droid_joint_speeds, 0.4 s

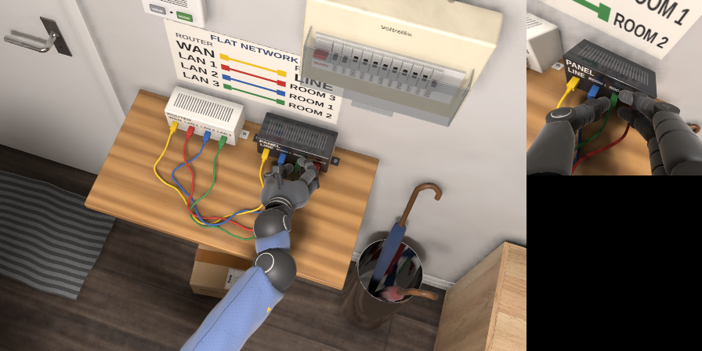R joints -8 27 43 92 -44 -33 106, 652 -841 72, 77 -23 -59, -8 -96 26, 12, tips 0 -18 176, 15 16 178, -15 17 178. Torso joints 922. Base. Camera 34 -766 1432, 40 0 -91, 0 -100 0

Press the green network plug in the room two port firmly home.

[0.01, 0.00, -0.01, -0.03, 0.02, 0.02, -0.03, 0.92, 0.000, 0.000, 0.000, 0.000, 0.000, 0.000, 0.000, 0.000, 0.000, 0.000, 0.000, 0.000, 0.000]
